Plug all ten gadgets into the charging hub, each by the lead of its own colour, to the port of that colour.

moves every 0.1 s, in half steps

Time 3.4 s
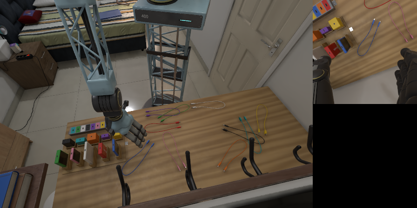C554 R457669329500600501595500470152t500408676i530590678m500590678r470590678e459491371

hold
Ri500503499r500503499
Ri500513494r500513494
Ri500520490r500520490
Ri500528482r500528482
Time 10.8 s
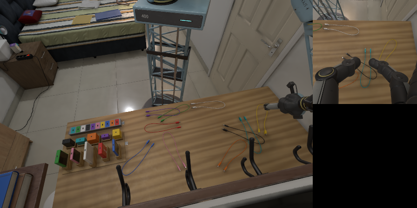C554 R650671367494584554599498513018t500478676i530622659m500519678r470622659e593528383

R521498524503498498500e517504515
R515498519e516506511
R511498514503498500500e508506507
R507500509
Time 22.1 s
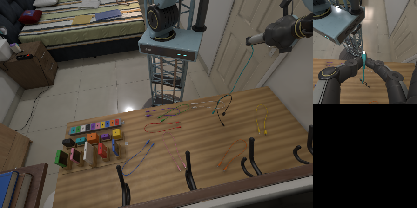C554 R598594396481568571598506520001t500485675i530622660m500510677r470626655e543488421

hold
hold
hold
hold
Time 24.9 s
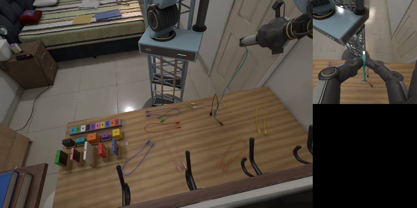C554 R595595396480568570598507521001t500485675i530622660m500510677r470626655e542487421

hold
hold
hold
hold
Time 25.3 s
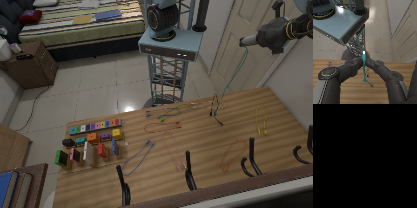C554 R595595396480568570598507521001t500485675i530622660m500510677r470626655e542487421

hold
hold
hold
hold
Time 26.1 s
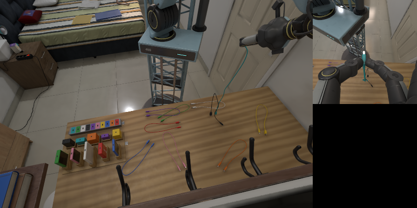C554 R595595396480568570598507521001t500485675i530622660m500510677r470626655e542487421

hold
hold
hold
hold
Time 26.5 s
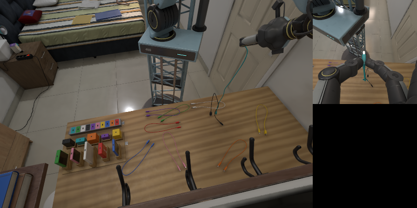C554 R595595396480568570598507521001t500485675i530622660m500510677r470626655e542487421

hold
hold
hold
hold
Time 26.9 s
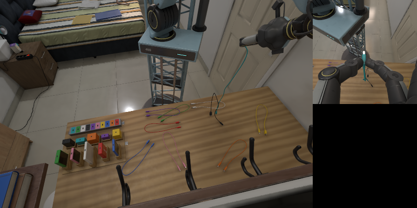C554 R595595396480568570598507521001t500485675i530622660m500510677r470626655e542487421

hold
hold
hold
R514498499
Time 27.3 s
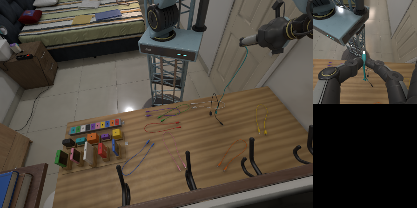C554 R595595396480568570598507521001t500485675i530622660m500510677r470626655e542487421

R530498497499500498500
R550498496496500498500e526510498
R565496495495500496500
R575492495494500495500
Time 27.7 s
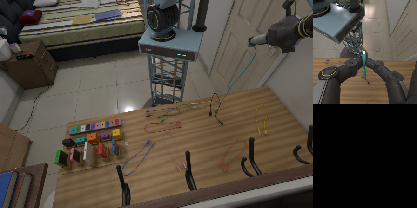C554 R605595395481570569598506521001t500485675i530622660m500510677r470626655e547490420

R581490493492502496500
R584484494491502495500
R584480494492502493500
R581474493492502493500
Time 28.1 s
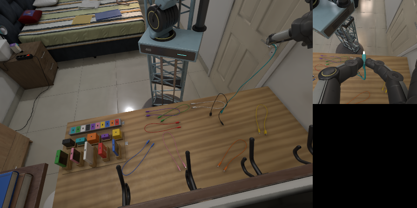C554 R623592394484575565598504520001t500485675i530622660m500510677r470626655e554493419

R578468493491502495500
R575458495491502495500e529510508
R570452496492502493500
R558454496494502495500
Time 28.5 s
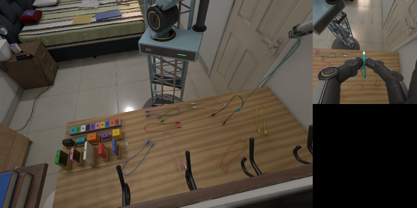C554 R640583392487579560598502519001t500485675i530622660m500510677r470626655e560496419

R545458496495502496500
R532468498498502497500
R520478500
R509488498
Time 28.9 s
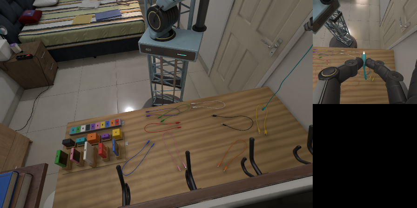C554 R648576392489581558598501518001t500485675i530622660m500510677r470626655e563498419

hold
hold
hold
hold
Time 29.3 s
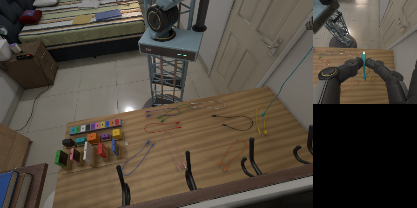C554 R648576391489581558598500518001t500485675i530622660m500510677r470626655e563498419

hold
hold
hold
hold
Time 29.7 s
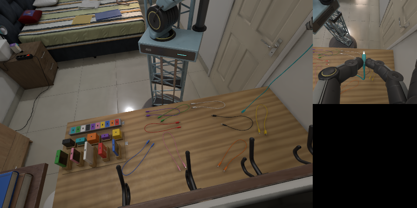C554 R648576391489581558598500518001t500485675i530622660m500510677r470626655e563498419

hold
hold
hold
hold
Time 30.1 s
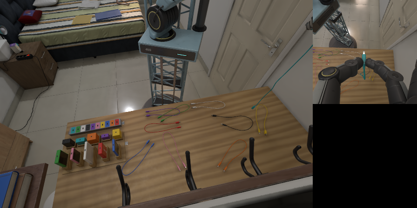C554 R648576391489581558598500518001t500485675i530622660m500510677r470626655e563498419

hold
hold
hold
hold
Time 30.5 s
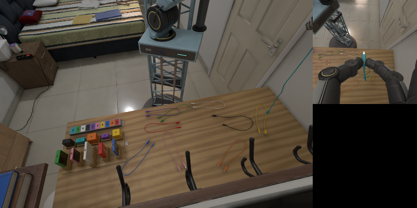C554 R648576391489581558598500518001t500485675i530622660m500510677r470626655e563498419

hold
hold
hold
hold
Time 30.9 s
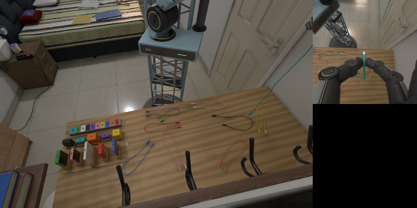C554 R648576391489581558598500518001t500485675i530622660m500510677r470626655e563498419

hold
hold
hold
hold
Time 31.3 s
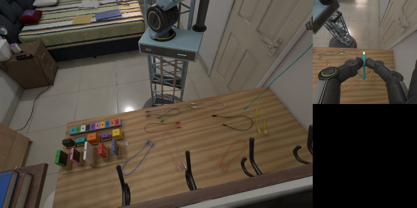C554 R648576391489581558598500518001t500485675i530622660m500510677r470626655e563498419

hold
hold
hold
hold
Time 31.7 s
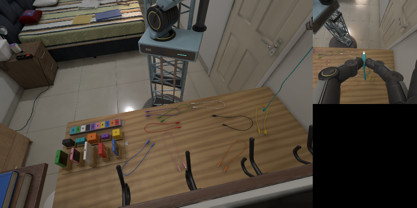C554 R648576391489581558598500518001t500485675i530622660m500510677r470626655e563498419

hold
hold
hold
hold
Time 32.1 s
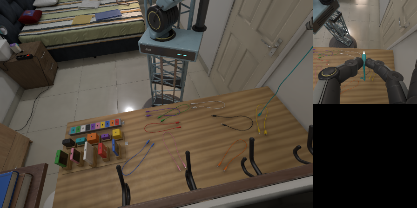C554 R648576391489581558598500518001t500485675i530622660m500510677r470626655e563498419

hold
hold
hold
hold
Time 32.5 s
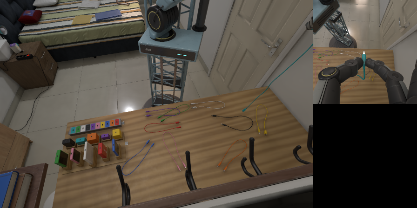C554 R648576391489581558598500518001t500485675i530622660m500510677r470626655e563498419

hold
hold
hold
hold
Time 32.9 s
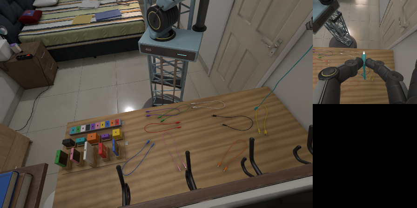C554 R648576391489581558598500518001t500485675i530622660m500510677r470626655e563498419

hold
hold
hold
hold
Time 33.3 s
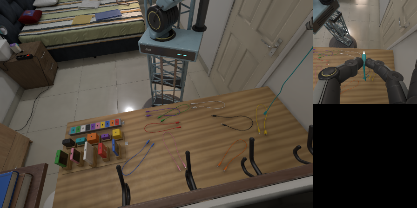C554 R648576391489581558598500518001t500485675i530622660m500510677r470626655e563498419

hold
R480506503
R455514504500498503500
R429518507501498504500
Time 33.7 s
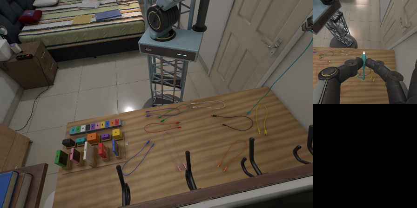C554 R644577392488580558598501518001t500485675i530621660m500510677r470626655e561496419

R412524507502498506500
R395532508503498508500e454468523
R383534509503496508500e454468525
R380534512502496506500e452470527
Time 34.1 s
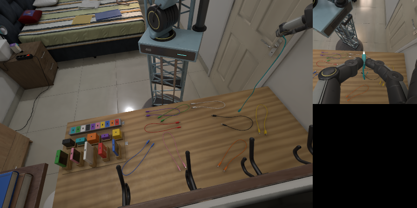C554 R622584393484578560598505520001t500485675i530621660m500510677r470626655e551489424

R379534510501496507500
R382536511501496507500
R382536511502496509500
R381536509501496512500
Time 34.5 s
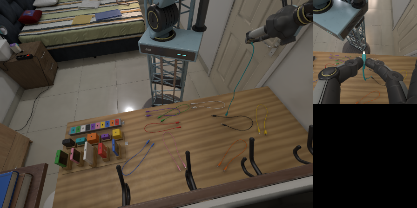C554 R596592396479577561597509522001t500485675i530621660m500510677r470626655e540484429

R388532508500496510500
R431518505501496507500
R477506503
hold
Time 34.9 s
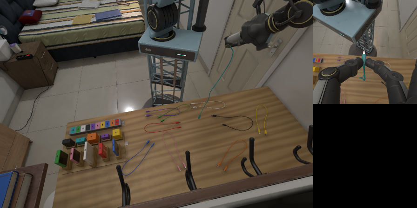C554 R580596397475575561596513524001t500485675i530621660m500510677r470626655e535482431

hold
hold
R448514505500498503500
R399530507501496507500
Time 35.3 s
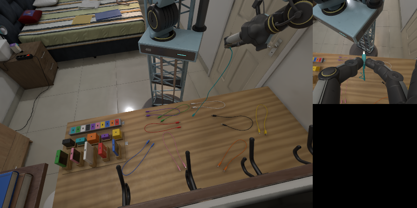C554 R576598397473575560596515525001t500485675i530621660m500510677r470626655e534481431

R376536510500496510500
R379536510500498510500e478490514
R382536511499498511500
R382536511499496511500
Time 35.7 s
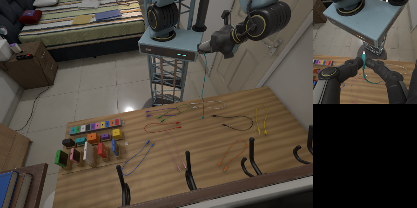C554 R550605399467573560594521526001t500485675i530621660m500510677r470626655e529479434

R376534510499496511500
R378534509499496511500
R381534509497494510500
R381532509497494510500
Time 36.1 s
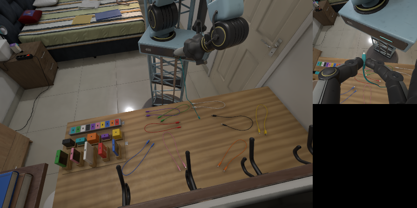C554 R524613401460571559592528528001t500485675i530621660m500510677r470626655e524478434

R376532507497496510500
R375532505497496510500
R378532503496496511500e489504483
R379532500496496511500
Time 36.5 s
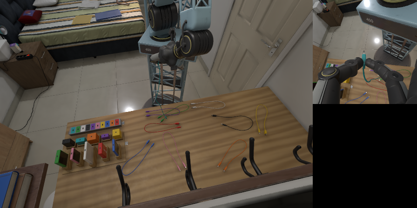C554 R497620402455569557589534530001t500485675i530621660m500510677r470626655e520479431

R380534499496496508500
R378536496495494506500
R378534493492494506500
R378534493492494506500
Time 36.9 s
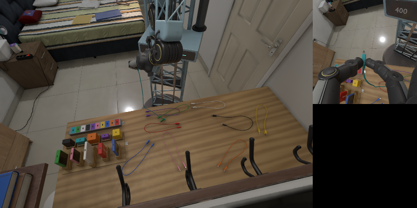C554 R471627401451568554587539531001t500485675i530621660m500510677r470626655e515481424

R379534490488490504500
R379534487484488502500
R380534489480486500500
R381534486476484498500
